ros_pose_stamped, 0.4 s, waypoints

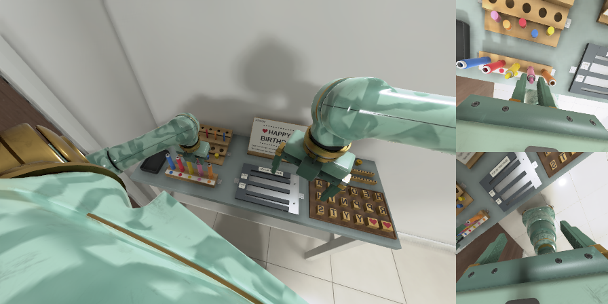R 348 25 1130, 0 0 -100, 0 -100 0, 110. L 339 368 938, 16 6 -99, 35 -94 0, 22. Base. Camera 93 44 1489, 50 36 -79, 59 -81 0
right_pose: {position: {x: 0.3476, y: 0.0254, z: 1.1302}, orientation: {x: -1.000, y: 0.000, z: 0.000, w: 0.000}}
right_gripper: {position: 0.1100}
left_pose: {position: {x: 0.3393, y: 0.3676, z: 0.9383}, orientation: {x: -0.980, y: -0.178, z: -0.083, w: 0.015}}
left_gripper: {position: 0.0222}
base: {forward: 0.0000, left: 0.0000, turn_left: 0.000}

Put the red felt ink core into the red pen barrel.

right_pose: {position: {x: 0.3477, y: 0.0255, z: 1.1301}, orientation: {x: -1.000, y: 0.000, z: 0.000, w: 0.000}}
left_pose: {position: {x: 0.3396, y: 0.3678, z: 0.9467}, orientation: {x: -0.980, y: -0.178, z: -0.083, w: 0.015}}
base: {forward: 0.0001, left: 0.0000, turn_left: 0.000}
